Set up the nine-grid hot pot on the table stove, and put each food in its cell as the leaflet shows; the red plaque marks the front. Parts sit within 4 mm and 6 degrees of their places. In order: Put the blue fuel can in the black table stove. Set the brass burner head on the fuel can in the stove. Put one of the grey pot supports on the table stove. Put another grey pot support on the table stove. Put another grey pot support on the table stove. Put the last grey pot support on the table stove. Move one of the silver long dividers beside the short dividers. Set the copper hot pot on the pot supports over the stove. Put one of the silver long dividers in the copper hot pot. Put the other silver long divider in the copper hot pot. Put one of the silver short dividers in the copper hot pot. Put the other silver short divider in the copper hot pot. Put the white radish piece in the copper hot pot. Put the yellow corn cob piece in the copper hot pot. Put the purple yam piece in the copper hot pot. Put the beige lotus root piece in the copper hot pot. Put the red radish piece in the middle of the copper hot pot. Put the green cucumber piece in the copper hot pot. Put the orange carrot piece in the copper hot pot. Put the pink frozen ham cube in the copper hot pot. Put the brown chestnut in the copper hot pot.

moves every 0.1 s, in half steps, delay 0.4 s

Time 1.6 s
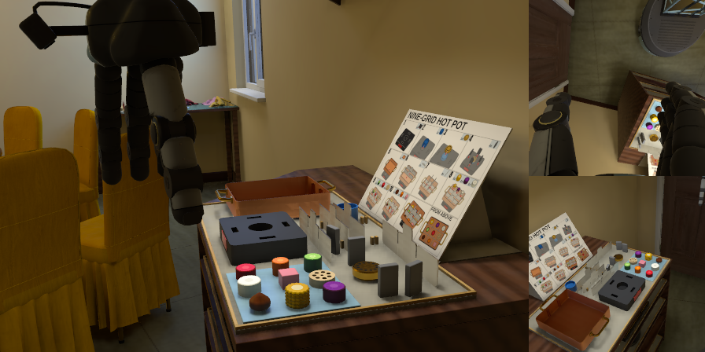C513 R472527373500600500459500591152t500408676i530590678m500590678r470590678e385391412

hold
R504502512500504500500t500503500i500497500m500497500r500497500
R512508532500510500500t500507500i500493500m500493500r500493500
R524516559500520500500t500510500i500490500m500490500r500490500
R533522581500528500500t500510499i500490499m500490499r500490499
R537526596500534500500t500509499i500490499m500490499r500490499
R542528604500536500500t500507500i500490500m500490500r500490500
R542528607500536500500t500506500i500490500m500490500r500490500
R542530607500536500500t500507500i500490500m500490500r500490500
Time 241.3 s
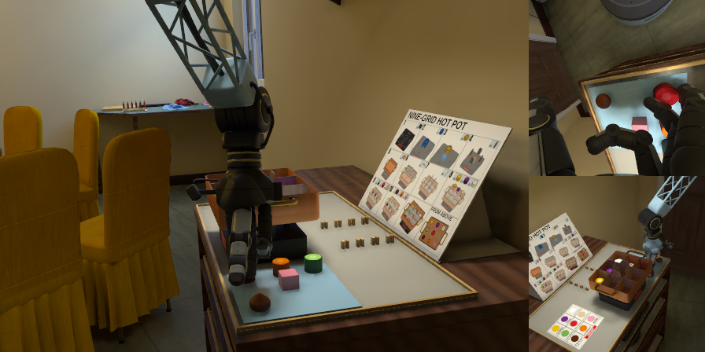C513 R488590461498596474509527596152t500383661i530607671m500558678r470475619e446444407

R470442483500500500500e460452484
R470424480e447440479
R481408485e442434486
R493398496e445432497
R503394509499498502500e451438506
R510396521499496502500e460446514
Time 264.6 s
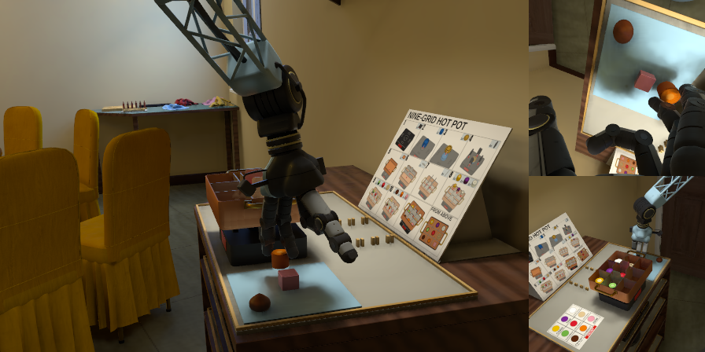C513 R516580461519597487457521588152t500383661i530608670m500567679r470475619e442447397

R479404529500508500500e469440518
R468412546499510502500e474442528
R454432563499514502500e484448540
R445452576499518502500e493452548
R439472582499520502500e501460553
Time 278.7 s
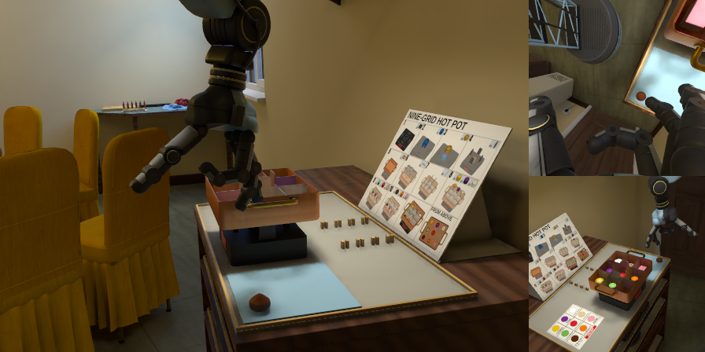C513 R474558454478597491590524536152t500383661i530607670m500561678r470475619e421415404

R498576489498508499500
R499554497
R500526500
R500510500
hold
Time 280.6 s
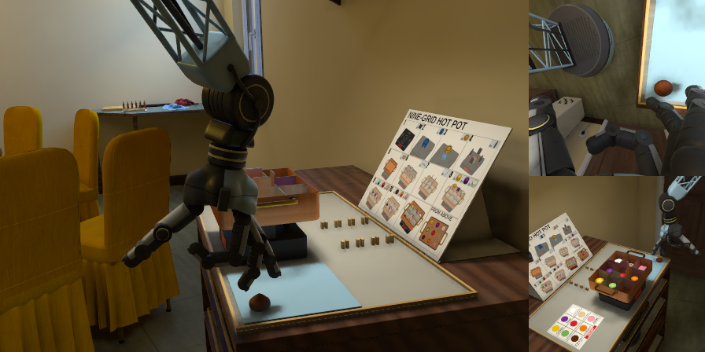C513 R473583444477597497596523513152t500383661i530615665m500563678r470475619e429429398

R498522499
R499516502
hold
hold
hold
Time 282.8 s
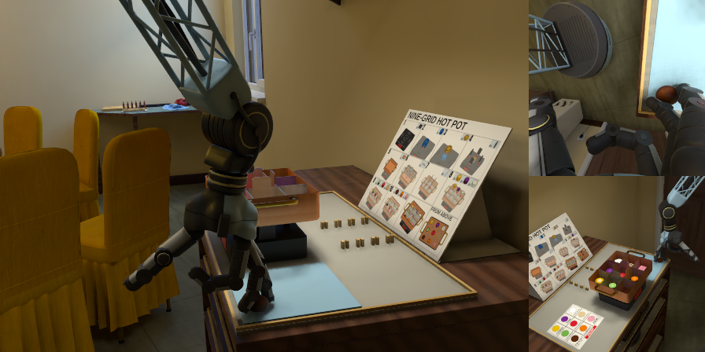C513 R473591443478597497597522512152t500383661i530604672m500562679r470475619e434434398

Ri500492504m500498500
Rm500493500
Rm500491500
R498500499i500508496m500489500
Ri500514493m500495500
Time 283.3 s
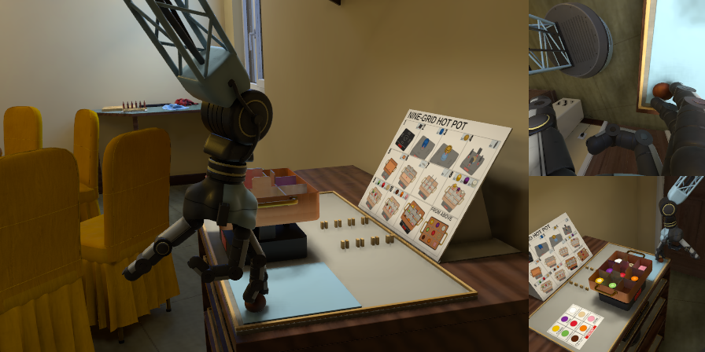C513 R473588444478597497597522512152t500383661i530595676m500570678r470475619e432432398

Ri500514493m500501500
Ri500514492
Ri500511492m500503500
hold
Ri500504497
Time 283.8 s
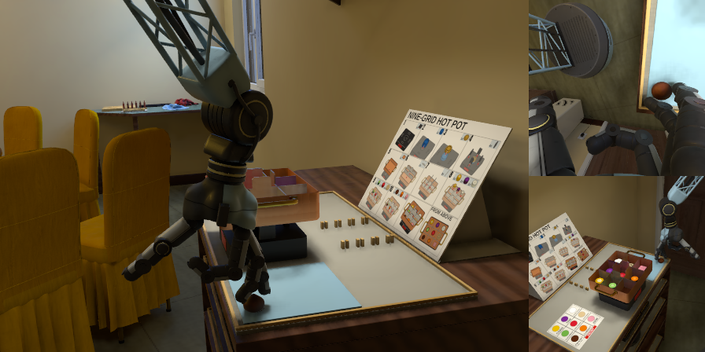C513 R472588443478597497597523512152t500383660i530604672m500559678r470475619e432432398

hold
hold
hold
R500488500
R502476501
R502470501e483484496
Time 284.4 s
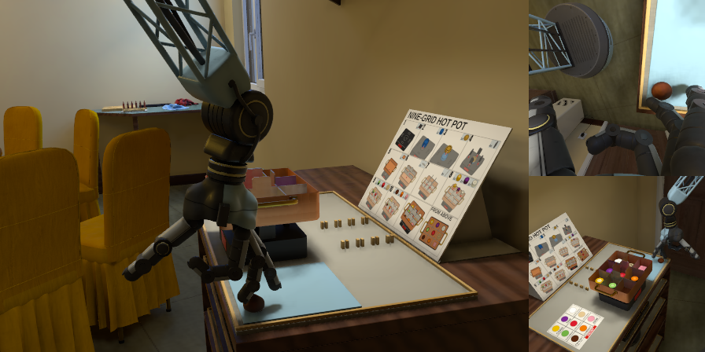C513 R472588443477597497597523512152t500383661i530616664m500562678r470475619e432432398

R499474502
R498484499
hold
hold
hold
hold
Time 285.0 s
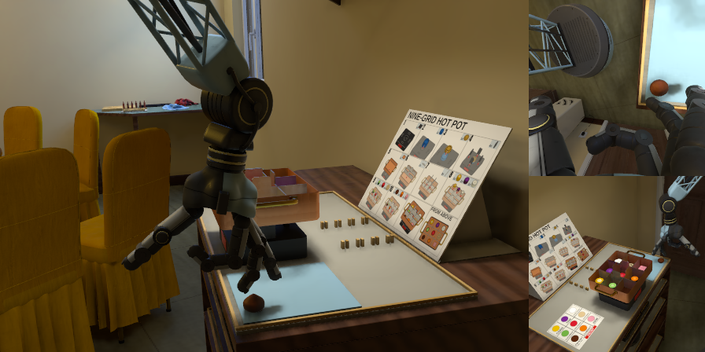C513 R473583443478597497597523512152t500383661i530615664m500562678r470475619e429428398

R503498495500490500500
R506496487500478500500
R509492479500464500500
R509492472500454500500e493504486
R511494469500448500500e492506483
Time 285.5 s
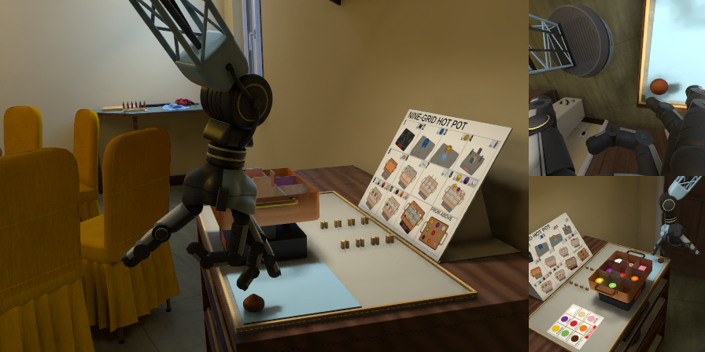C513 R472583443477597497597523512152t500383661i530615664m500562678r470475619e429428398

R511498469500450500500e494506487
R510504478500462500500e500506493
R505512484498476499500e505508496
R501512491498488499500
hold
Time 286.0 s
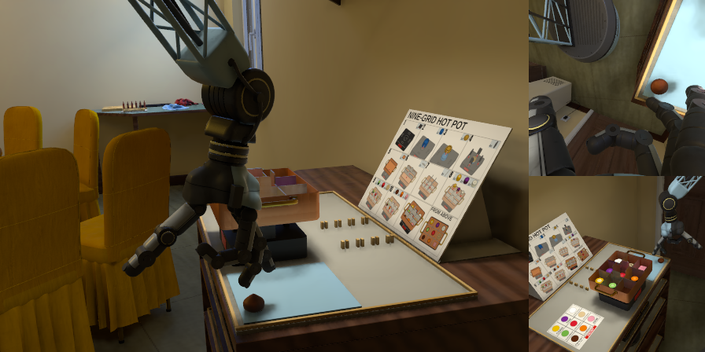C513 R475581436480597489584523550152t500383661i530615664m500562678r470475619e427429395

hold
hold
hold
R500522500
R500542500
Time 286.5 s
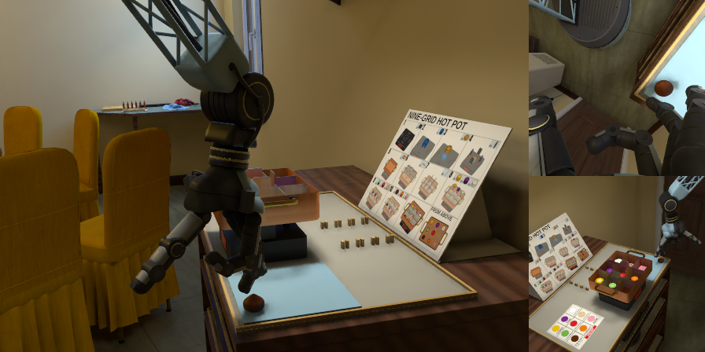C513 R476583434482597486577523559152t500383661i530615664m500562678r470475619e428431394

R500546500
R500532500
R497520501e509518494
R500516500e504514493
hold
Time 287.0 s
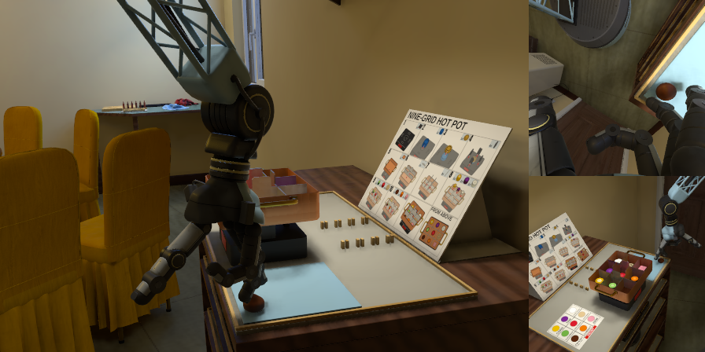C513 R476589434482597486577523559152t500383661i530615664m500562678r470475619e431434394

hold
hold
hold
Ri500494504m500505500
Ri500487509
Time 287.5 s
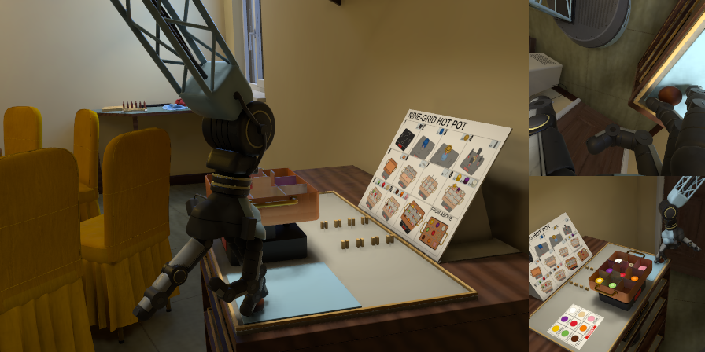C513 R476593434482597486577523559152t500383661i530615664m500562678r470475619e433437394

Ri500487508
Ri500489507
Ri500488507m500504500
Ri500486507m500507500
Rm500509499
Ri500488506m500512499
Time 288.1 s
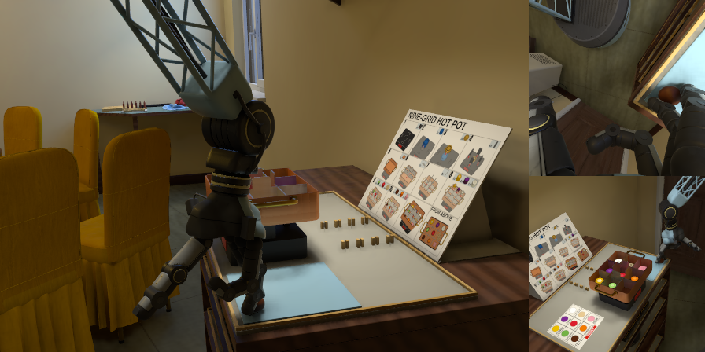C513 R476593434482597486577522559152t500383661i530607670m500564678r470475619e433437393

Rm500515498
hold
hold
R500494500
R500486500
R500480500
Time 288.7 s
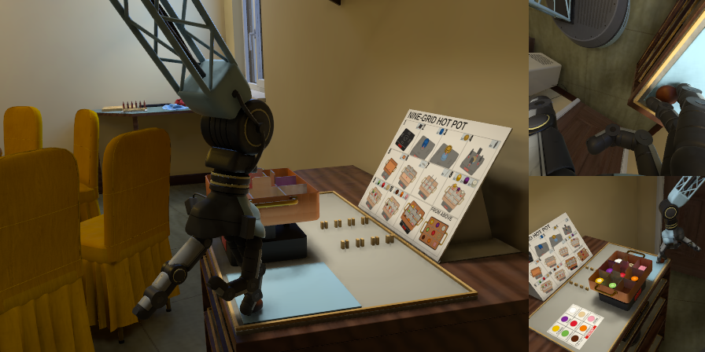C513 R476592434483598487578522559152t500383661i530605672m500562679r470475619e432437393

R500480500
R500486500
hold
hold
hold
R500480500
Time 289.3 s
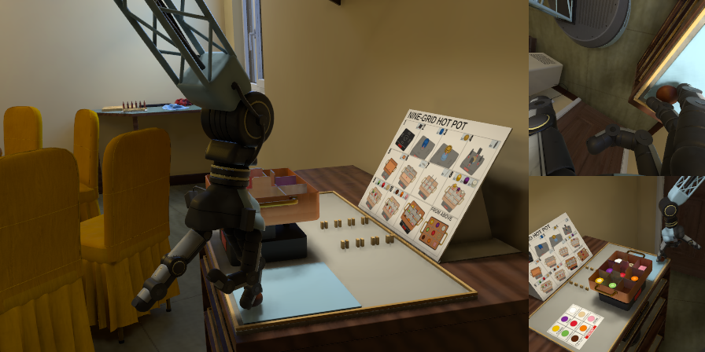C513 R476588434482597486577523559152t500383661i530605672m500563679r470475619e431434394

R499456502e477472499
R498424511e463454505
R496406521e456442512
R494400539e460436524
R489406557e468442534
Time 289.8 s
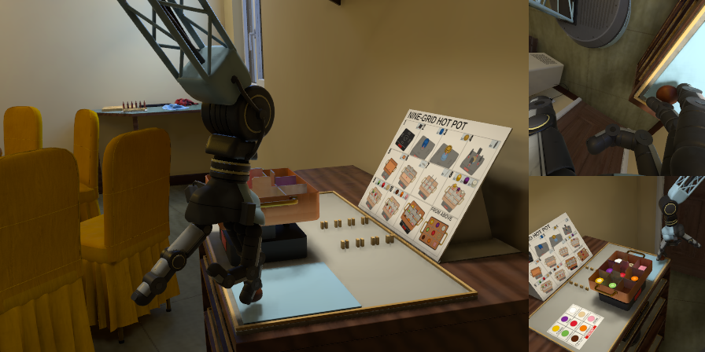C513 R476584434482597486577523559152t500383661i530605672m500563679r470475619e429431394

R484422578501502503500e484452542
R483440594e497464548
R481458605e510474550
R481470609e518482553
R480474611500502500500e523488553
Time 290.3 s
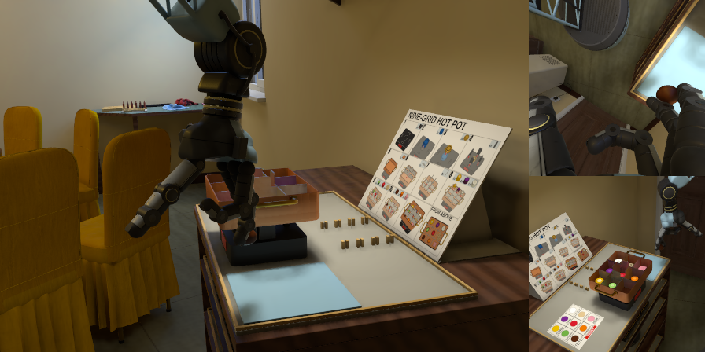C513 R474561445482597486578522559152t500383661i530605672m500563679r470475619e420416401

R480476611e524490554
R480476611e524492554
R480478611e526496555
R480478611502502501500e525498557
R480478611e525498560
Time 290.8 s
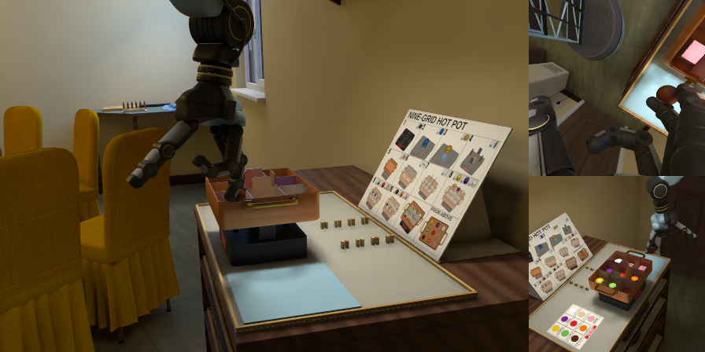C513 R469553473482597486578523558152t500383661i530605672m500563679r470475619e424411415

R480478611e525500560
R480480611e527504561
R479486613e529508565
R481498609502502501500e534514568
R483524592e540526562
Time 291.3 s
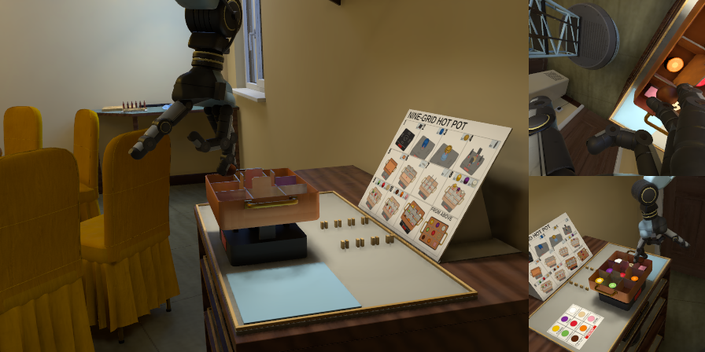C513 R463546505482597486579523557152t500383661i530605672m500563679r470475619e430410431

R488546569e543534552
R493552536e534532532
R498542513e523524515
R498524499e511512502
R499508497e502502497
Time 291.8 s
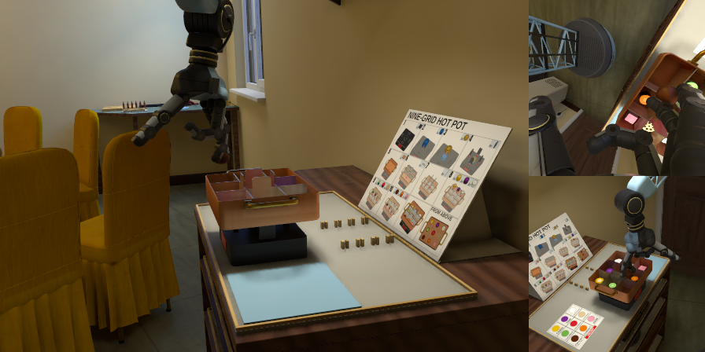C513 R459551528481597486579524556152t500383661i530605672m500563679r470475619e440415448

R500500500501500498500e498498496
hold
hold
hold
R499510504500506500500
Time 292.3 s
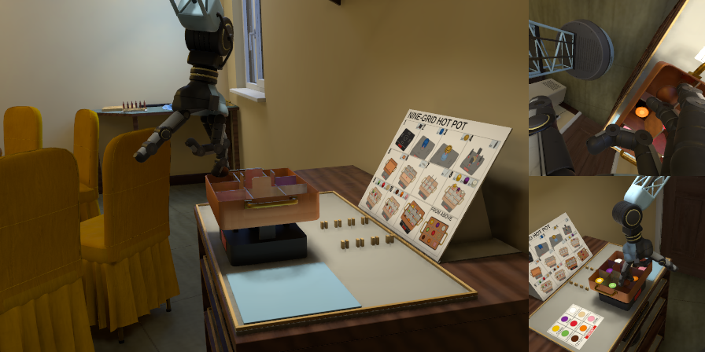C513 R458556528481597487579523556152t500383661i530605672m500563679r470475619e443419450

R499522509500510500500
R500534507500508500500
R499542502
R498544499
R500542500e520524506
R500532500e517522504
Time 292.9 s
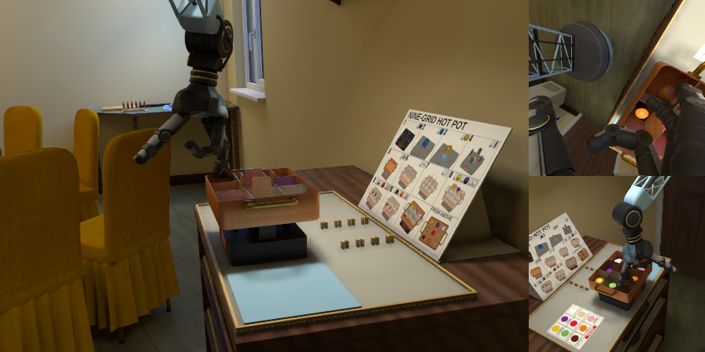C513 R459560530481597488582523552152t500383661i530605672m500563679r470475619e445421452

R500526500
R500514500
hold
hold
hold
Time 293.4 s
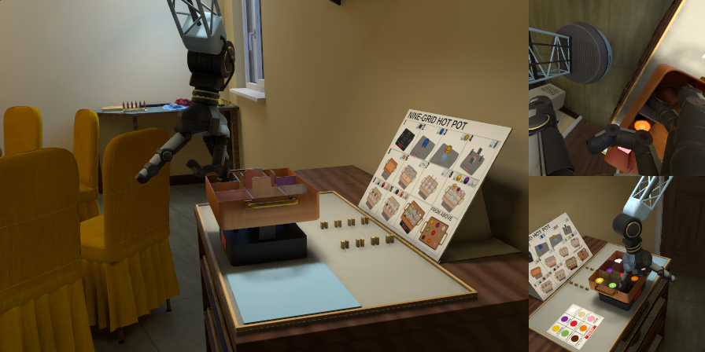C513 R458569529480597488582523552152t500383661i530605672m500563679r470475619e449426454

hold
Ri500503498m500497499
Ri500505497
Ri500507495m500498499
Ri500503498m500498499
Ri500499500m500500499
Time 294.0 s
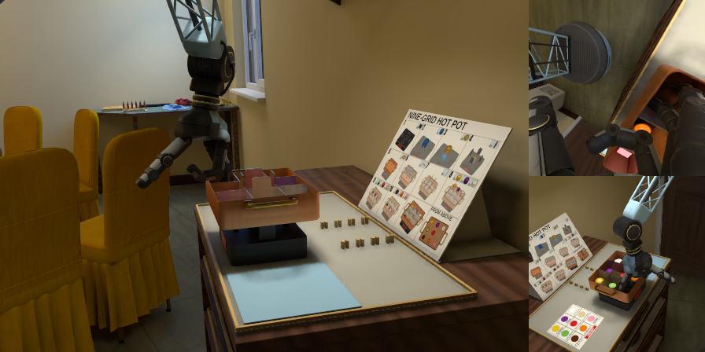C513 R459570530481597488582523552152t500383661i530605671m500563679r470475619e449426454

Rm500501500
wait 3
R500480500
R500460500
R498442499e475468484
R498438499e473468482
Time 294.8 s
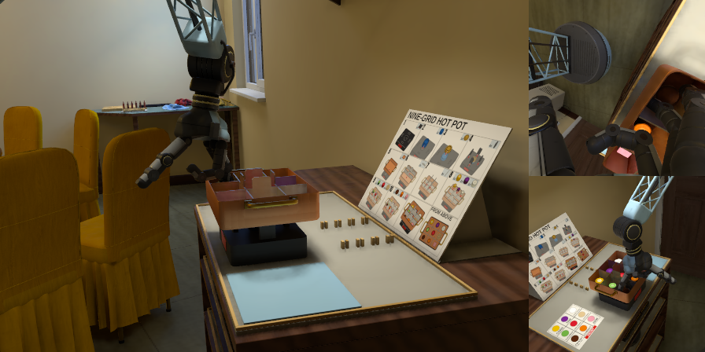C513 R459570530481597488582523552152t500383661i530608669m500561678r470475619e449426454

R506434499e470466480
R514432497503500499500e469468477
R539438495509500497500e474476464
R567446489514502493500e480486451
R586452485517502492500
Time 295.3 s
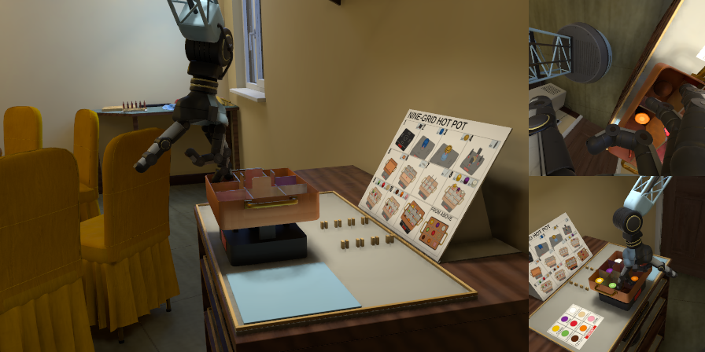C513 R459558529481597488582522552152t500383661i530608669m500561678r470475619e443419451

R592456484520502492500
R591458485520502492500
R586460485518502490500e497512450
R570468488515502491500
R548478493512500493500
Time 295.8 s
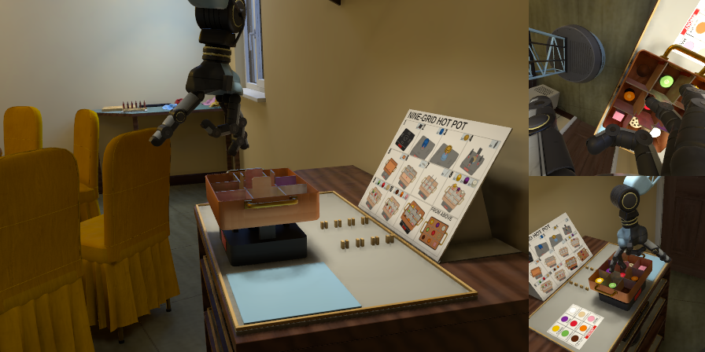C513 R473543527486599498583513554152t500383661i530608669m500561678r470475619e438415439

R525488498
R509496501501500498500
hold
R498500499
hold
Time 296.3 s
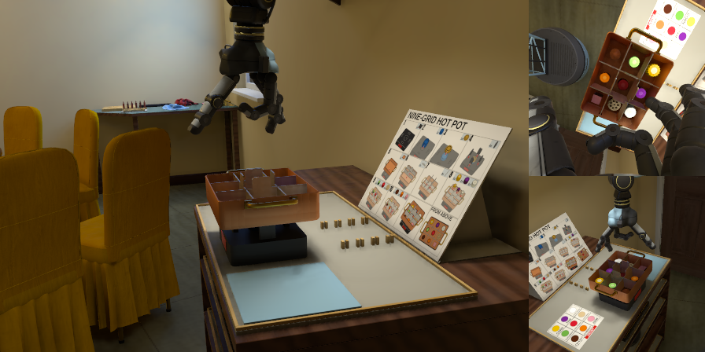C513 R491535525492599512584500554152t500383661i530608669m500561678r470475619e437418430

hold
hold
Rt500529514i500517488m500516500r500537551
Rt500528514m500521500r500612559
Rt500523511m500521500r500638530
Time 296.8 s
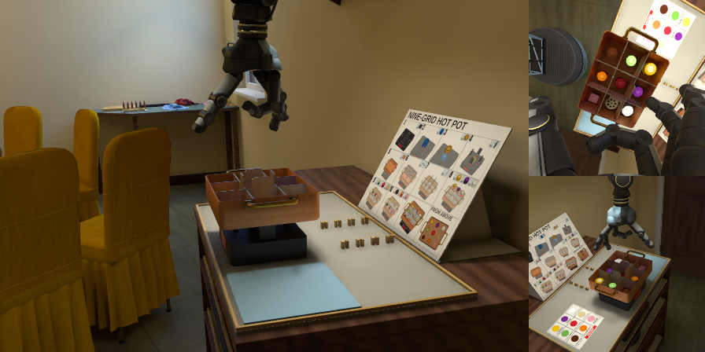C513 R491535525493599512584500554152t500383661i530608669m500561678r470475619e437417430

Rt500508505m500514500
Rt500499502m500507501r500546481
Rt500498501m500505500r500516489
Rm500502500r500512490
hold
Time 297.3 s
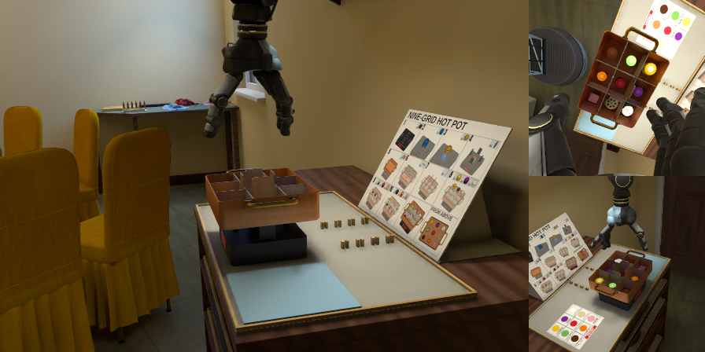C513 R491535525493599512584500554152t500409675i530624657m500586678r470603672e437417430

hold
R518506509499500497500
R538514518499500494500
R566522531499502490500e534528532
R583528538499502487500e542536542
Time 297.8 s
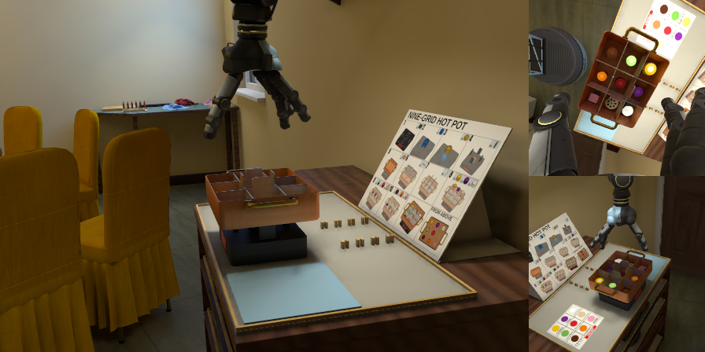C513 R491535525493599512584500554152t500407676i530625657m500590678r470624657e437417430

R594532543498502484500e545540551
R597534545499500483500e544540557
R599536546498500482500e541542558
R596538544498500482500e541546558
R585542539498502484500
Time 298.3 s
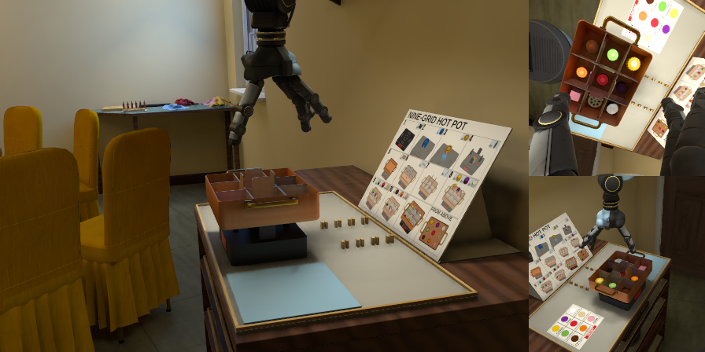C513 R508541532500599511585494553152t500407676i530625657m500590678r470624657e446425439

R568544531499500487500
R538544518501500491500
R514538507
R501522498
R498508499
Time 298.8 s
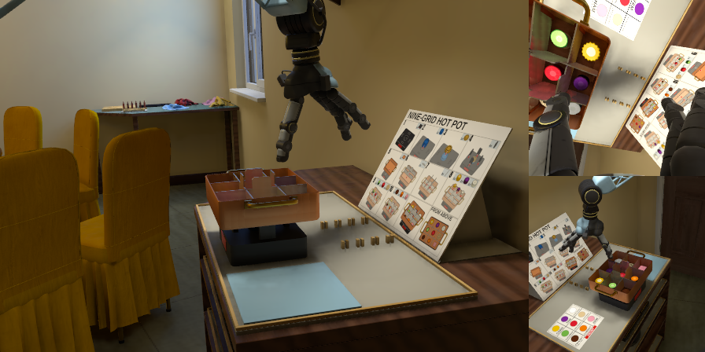C513 R531551542512599509584485553152t500407676i530625657m500590678r470624657e456437453

hold
hold
hold
R500512500
R503526499
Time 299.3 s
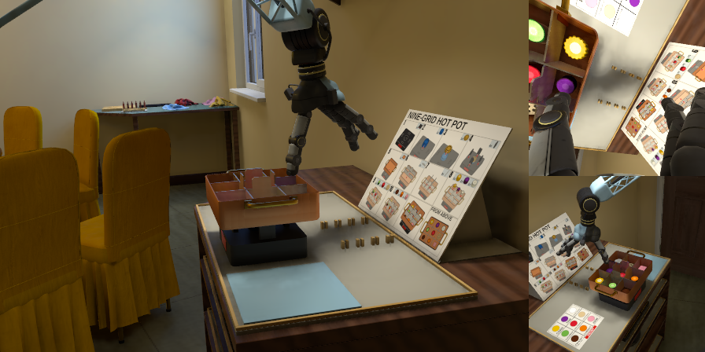C513 R532556543514599510583483553152t500407676i530625657m500590678r470624657e458439455

R503532499e511520502
R503528499e509518501
R500516500e506510502
R500506500e502502501
R502500501e502502501
R504500501e502504501
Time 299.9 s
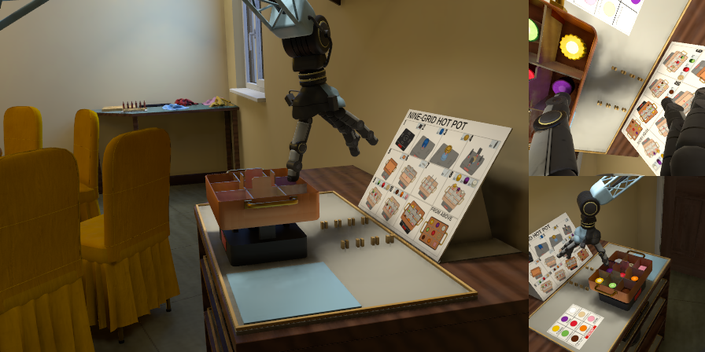C513 R533561543514599509583483553152t500407676i530625657m500590678r470624657e459442455

R507500500e503506502
R507500500e502504504
R506500502e502504504
R506500502e502504504
R506500502e503506502
